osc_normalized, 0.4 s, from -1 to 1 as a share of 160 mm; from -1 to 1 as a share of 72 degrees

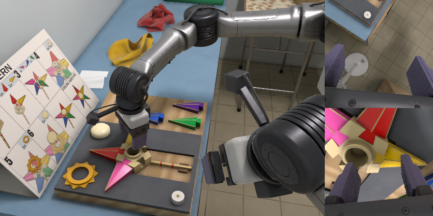R 598 -24 95, 1 0 -100, 55 -83 1, 62. L 391 290 349, 14 -56 -82, -97 -25 0, 94. Base. Camera 500 608 713, 2 -77 -63, -100 -3 0

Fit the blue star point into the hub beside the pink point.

[-0.183, -0.585, -0.009, 0.005, 0.001, -0.404, -0.31, 0.000, 0.000, 0.000, 0.000, 0.000, 0.000, -1.00, 0.000, 0.000, 0.000]
